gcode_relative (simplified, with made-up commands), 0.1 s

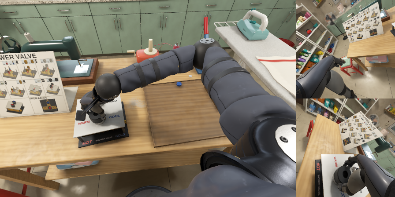R 489 -10 125, 1 1 -100, 84 54 1, 49, tips 15 13 124, 24 77 125, 6 77 125, -10 43 56, -22 42 51. L 290 466 314, 0 0 -100, -98 -18 0, 96, tips 15 12 123, 21 -106 124, 4 -106 125, -13 -107 122, -28 -104 102. Base. Head -30 50. Camera 115 -39 593, 56 -32 -77, -50 -87 0

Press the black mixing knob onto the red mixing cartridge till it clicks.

T1 G91 G1 X-0.1 Y0.1 Z-2.0 A0.0 B0.0 C0.0 S34.4
